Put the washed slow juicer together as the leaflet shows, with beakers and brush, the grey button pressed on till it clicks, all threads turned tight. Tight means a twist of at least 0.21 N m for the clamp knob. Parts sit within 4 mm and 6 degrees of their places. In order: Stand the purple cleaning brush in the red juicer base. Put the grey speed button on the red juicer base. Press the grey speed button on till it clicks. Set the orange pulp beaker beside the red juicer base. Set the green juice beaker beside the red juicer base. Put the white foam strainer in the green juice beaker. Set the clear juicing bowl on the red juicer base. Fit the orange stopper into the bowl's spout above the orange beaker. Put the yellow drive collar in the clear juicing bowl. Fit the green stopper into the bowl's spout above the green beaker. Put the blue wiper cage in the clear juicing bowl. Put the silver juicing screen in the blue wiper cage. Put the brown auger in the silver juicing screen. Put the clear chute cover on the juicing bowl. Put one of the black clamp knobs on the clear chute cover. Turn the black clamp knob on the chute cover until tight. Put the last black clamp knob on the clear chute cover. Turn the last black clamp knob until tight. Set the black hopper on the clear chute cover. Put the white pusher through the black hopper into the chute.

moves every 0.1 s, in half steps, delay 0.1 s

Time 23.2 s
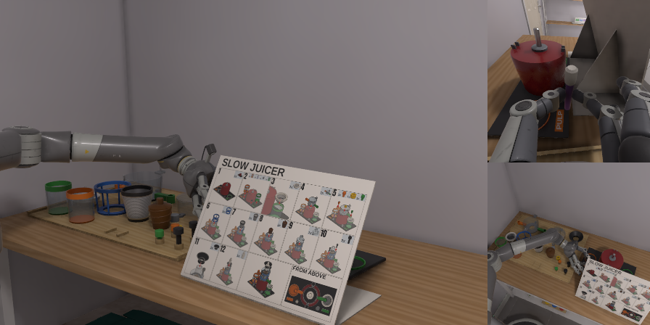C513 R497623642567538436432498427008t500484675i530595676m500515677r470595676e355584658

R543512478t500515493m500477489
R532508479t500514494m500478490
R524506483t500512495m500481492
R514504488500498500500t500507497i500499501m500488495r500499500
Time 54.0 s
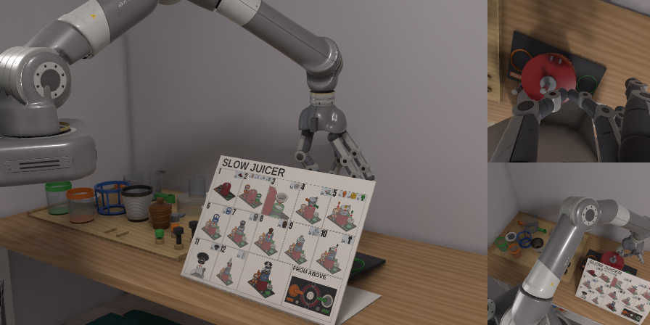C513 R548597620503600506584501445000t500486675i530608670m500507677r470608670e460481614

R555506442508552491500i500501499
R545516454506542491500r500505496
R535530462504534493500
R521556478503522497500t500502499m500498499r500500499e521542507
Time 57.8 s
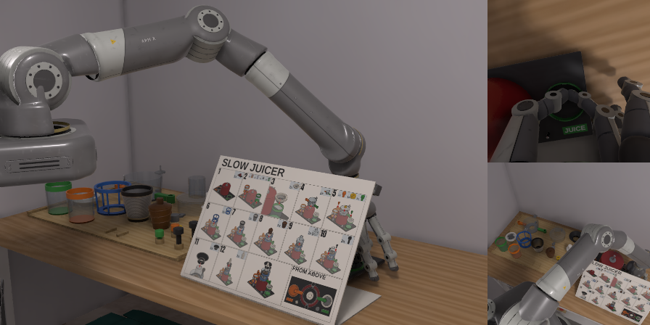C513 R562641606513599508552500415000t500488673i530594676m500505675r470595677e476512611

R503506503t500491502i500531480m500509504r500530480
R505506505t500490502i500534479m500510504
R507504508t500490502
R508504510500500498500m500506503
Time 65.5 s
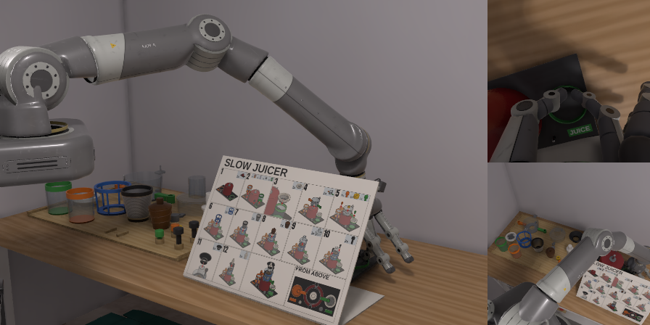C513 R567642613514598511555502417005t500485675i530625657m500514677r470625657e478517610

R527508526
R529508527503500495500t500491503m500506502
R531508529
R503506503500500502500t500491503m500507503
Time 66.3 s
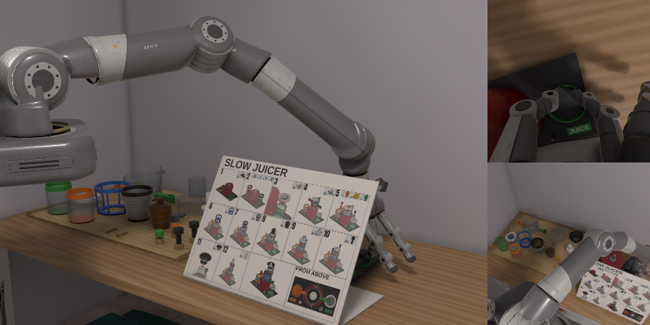C513 R568641614512599511557502418008t500482676i530625657m500514678r470625657e478518610

hold
R503502503500500500500t500494502
R506486501500496502500m500509503
R506466499499494504500t500495501
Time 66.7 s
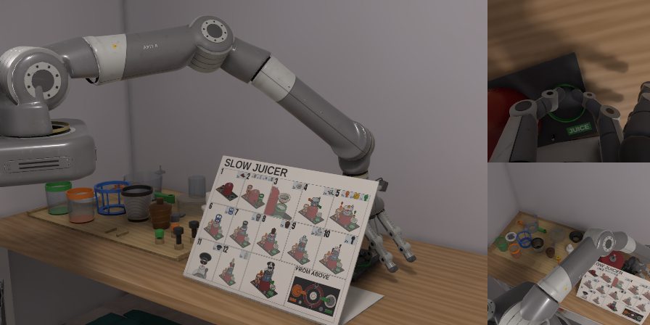C513 R568640614512599511558502418015t500479678i530625657m500517679r470625657e478517609

R506444499t500499500m500505501
R502432498t500504498m500496498
R500428500t500505498m500494498
R499430504500496500500t500505498
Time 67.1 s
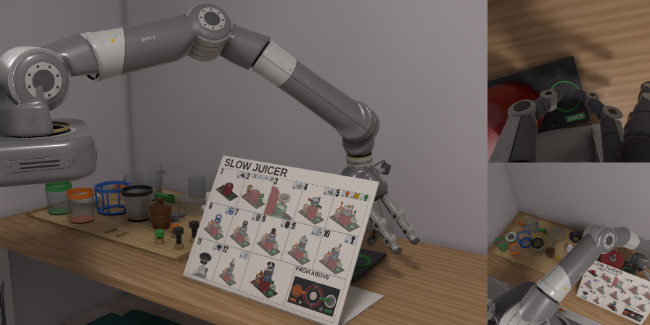C513 R569627614511599511559503419016t500479677i530625657m500519679r470625657e477508609

R497430514500488500500t500503499m500497499
R492432527502472502500
R484442544502446502500
R480456555500426500500e495478495
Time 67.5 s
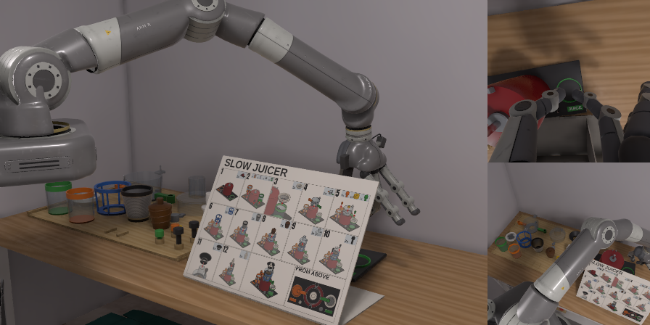C513 R567612620508599514576504435011t500482676i530625657m500516678r470625657e474498608

R475468558502418500500
R471476559502414502500
R470482555502412502500
R466486554502410502500
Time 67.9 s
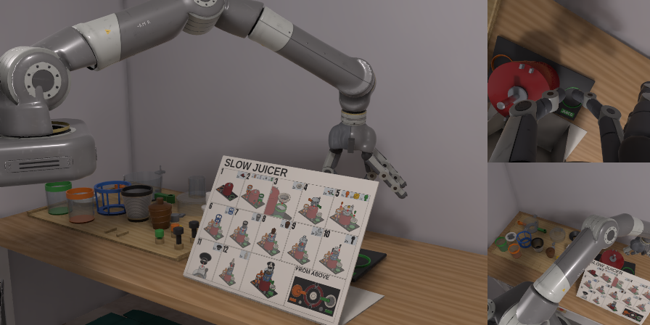C513 R561606632497599517600504495010t500482676i530625657m500516678r470625657e474497606

R460488551502412502500
R457490550502412502500
R453490547502412500500
R450492542502412500500e488500520
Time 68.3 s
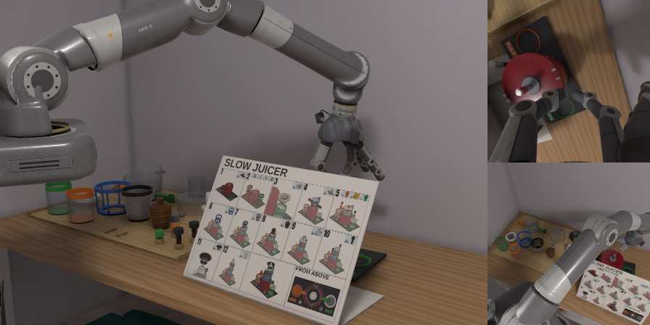C513 R550604644486598511575504566010t500482676i530625657m500516678r470625657e474497607

R444492539500412502500
R441492534500412502500
R440492532502412502500
R438494523500412502500
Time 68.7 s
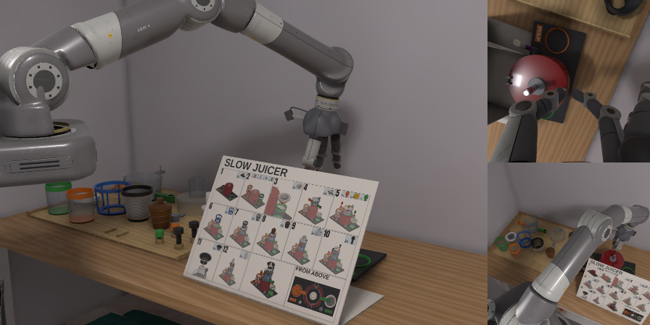C513 R538602651481598501525504597010t500482676i530625657m500516678r470625657e470494612

R435494519500412500500
R433496516500412500500
R432500512500412502500
R431506508500414502500e463460512
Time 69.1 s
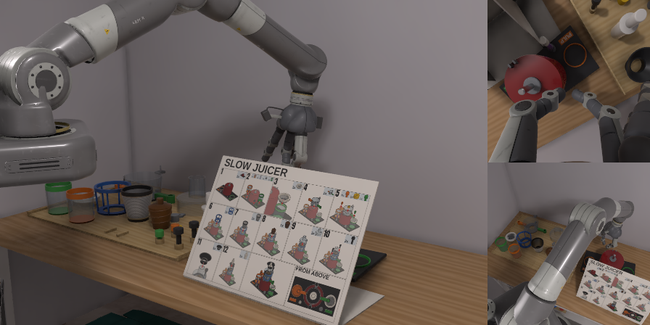C513 R524601654485598489458503591010t500482676i530625657m500516678r470625657e462485614

R430514503500422500500e461458510
R430526501500436500500e468466507
R446542496500456500500
R466556497500476502500
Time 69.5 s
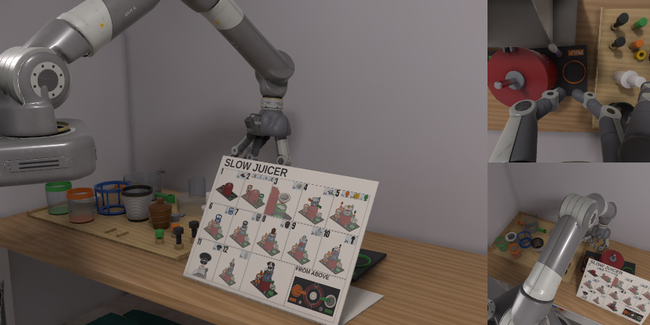C513 R510607654492598483420504560010t500482676i530625657m500516678r470625657e456478616

R484570499500492502500
R494578501
R498580500
R500574498
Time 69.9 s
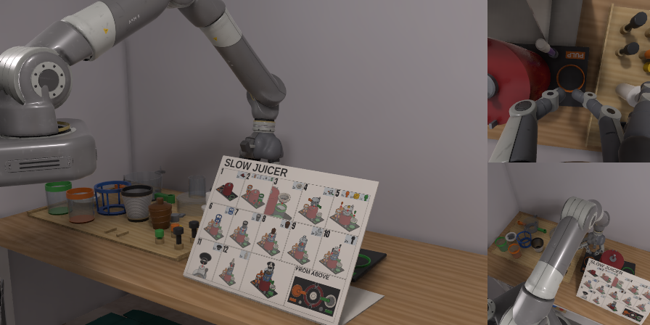C513 R507624654492598483418503557010t500482676i530625657m500516678r470625657e459487620

R500562498
R500548498
R501538496
R503528497
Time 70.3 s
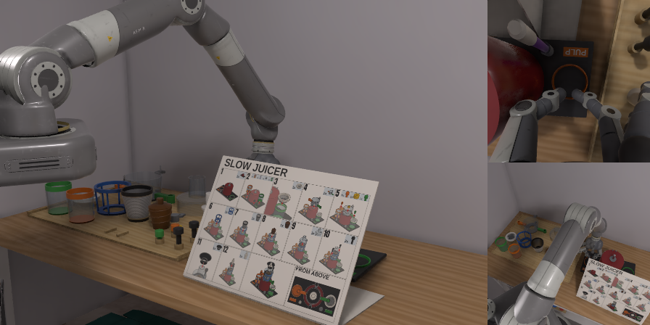C513 R507635655492598482418504557009t500483676i530625657m500516678r470625657e462495622

R505514495
hold
hold
Rt500498501
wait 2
R506512499501496504500t500498500
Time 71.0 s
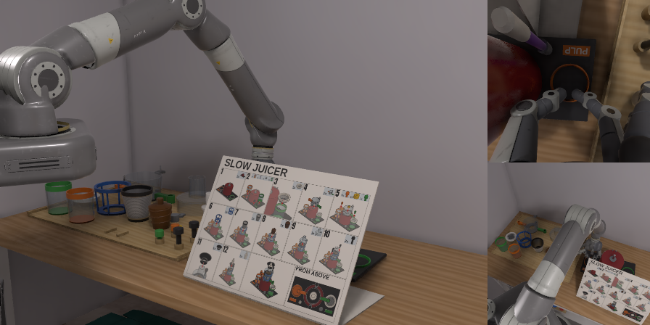C513 R507637655493598482418504557009t500483676i530625657m500516678r470625657e462497623

R507524504501492506500t500498500
R507526506501492506500
R505520503t500498500
R503510503
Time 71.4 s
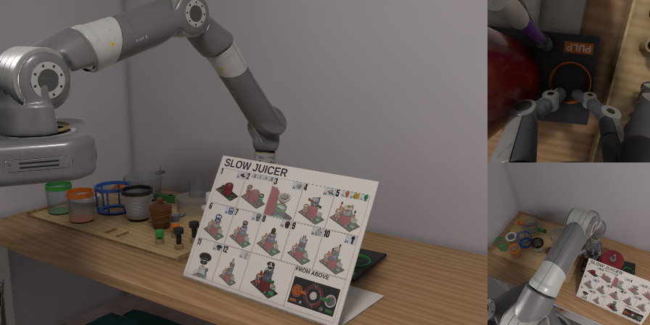C513 R508642656491598481415502552010t500482676i530625657m500516678r470625657e464502623

R505508505
R509508508
R510508508
R512508511
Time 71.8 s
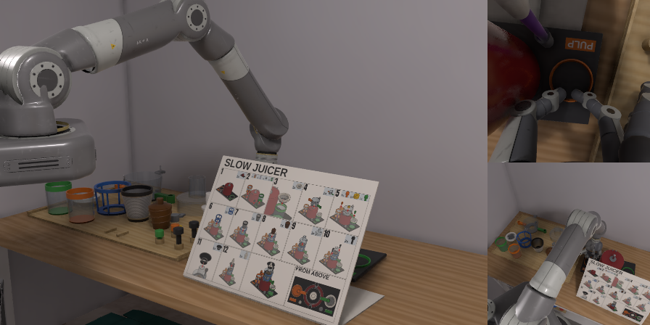C513 R509642656490598481415502553008t500483675i530625657m500515677r470625657e464504623

R517508516500498500500
R521508519t500496502m500501501
R524506522t500493503
R527506524t500491504
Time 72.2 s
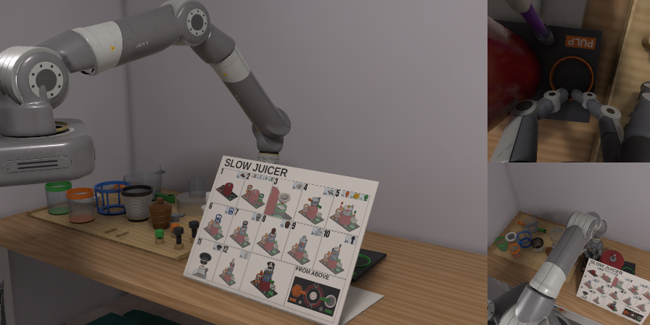C513 R509642657489597480415502553003t500488673i530625657m500514677r470625657e465507624

R531508525t500488505m500502501
R535508528t500486506
R538508533t500484507
R541508537t500482507
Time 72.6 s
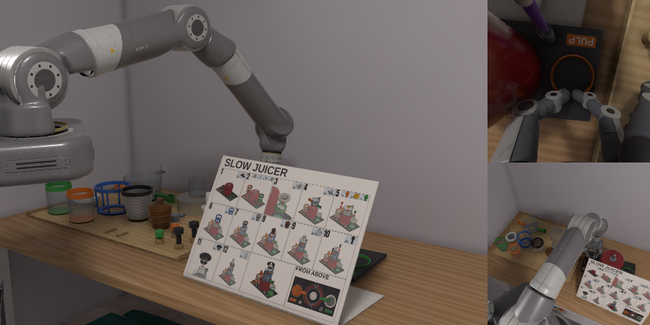C513 R511642659488597479416501554001t500491672i530625657m500515678r470625657e465510624

R543508540t500479508
R545510540t500478508
R545510540t500476507
R546510543t500475508m500499500
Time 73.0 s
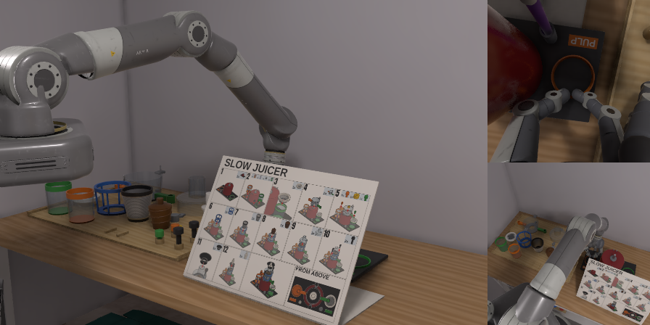C513 R513641661488597479416501554003t500490673i530625657m500516678r470625657e466514625

R546510541t500474507
R545510538t500473507
R543512536t500473507
R540512531t500473507
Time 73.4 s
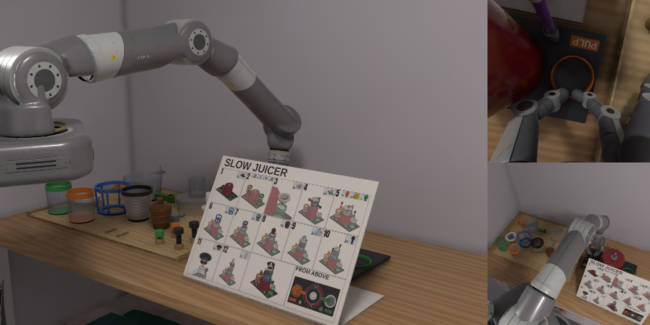C513 R516641664487597478416501554005t500486674i530625657m500515678r470625657e466519626

Rt500472507
R529510518
R520508511
R519510508
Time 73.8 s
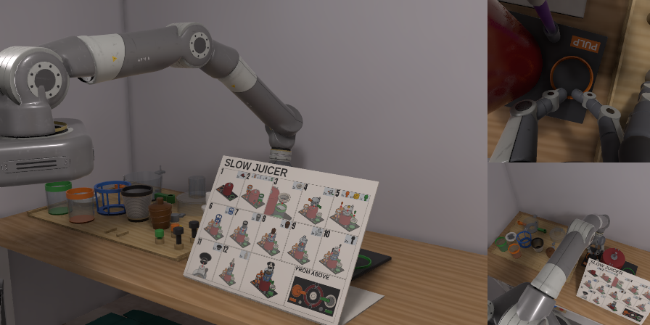C513 R517641665488597479416501554008t500483675i530625657m500515678r470625657e466517625

R521510507
hold
R522510505505496497500t500477506
hold
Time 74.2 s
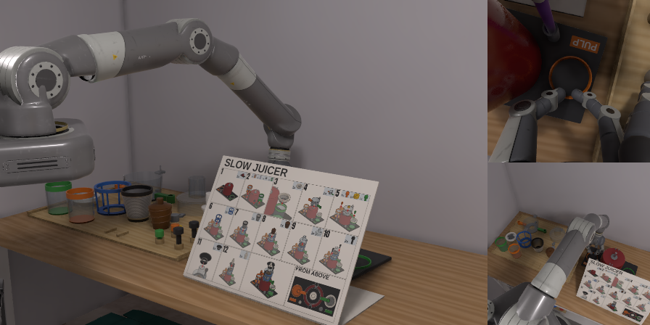C513 R517641665489597480415501553010t500482675i530625657m500515678r470625657e466516625

Rt500478506
hold
R522508505t500475505m500504500
R514494501502498498500t500465503m500512500e496488501
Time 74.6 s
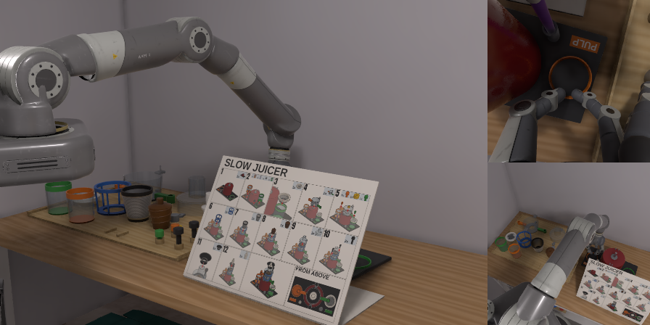C513 R517641665489598481416501554010t500482675i530625657m500515678r470625657e466516625

R507474495502500500500t500460502m500515500
R503446495500500500500t500461500
R488424499500502500500t500497498
R471408512502506498500t500515498
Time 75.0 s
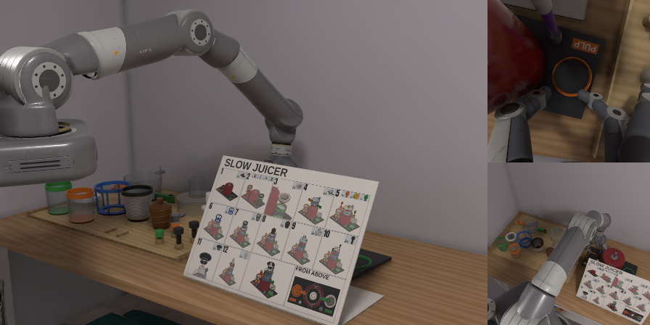C513 R517633665489598481416501554059t500446678i530625657m500529678r470625657e464505624

R452408524504512499500t500520499
R427422535504518499500t500514499
R405440543504522499500t500508499
R389462552504524499500
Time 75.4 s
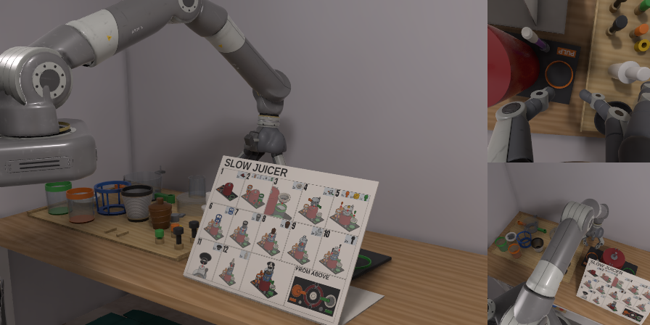C513 R504615671489598486422500563043t500464676i530625657m500531678r470625657e454487624

R384480555505524497500
R384496555505524497500e433466526
R384502555505524497500
R386510555505522497500
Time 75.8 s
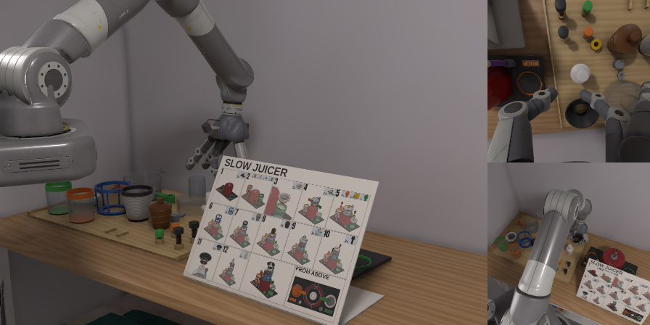C513 R479611683489599492435499576040t500467676i530625657m500531678r470625657e440478629

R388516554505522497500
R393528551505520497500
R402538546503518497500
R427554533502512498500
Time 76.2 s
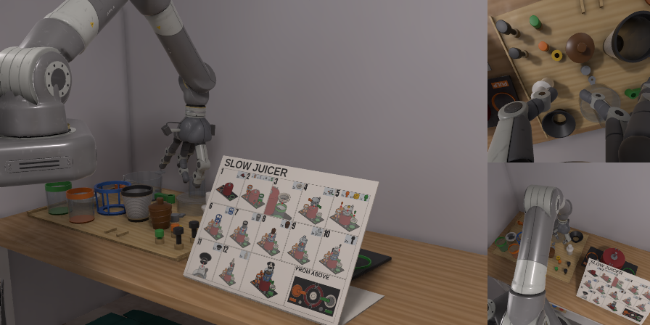C513 R455616695492600496449499586040t500467676i530625657m500531678r470625657e427479636

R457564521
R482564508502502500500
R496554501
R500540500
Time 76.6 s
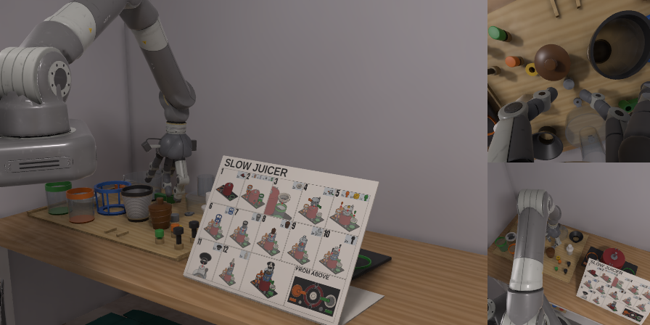C513 R446631699492600497453499588040t500467676i530625657m500531678r470625657e426487641

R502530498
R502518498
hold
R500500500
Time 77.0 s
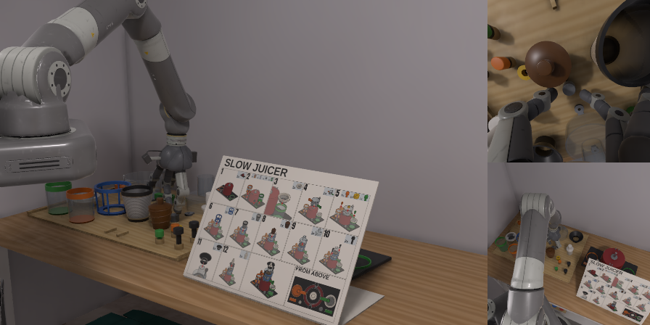C513 R446635699492600497453498588040t500467676i530625657m500531678r470625657e427490642

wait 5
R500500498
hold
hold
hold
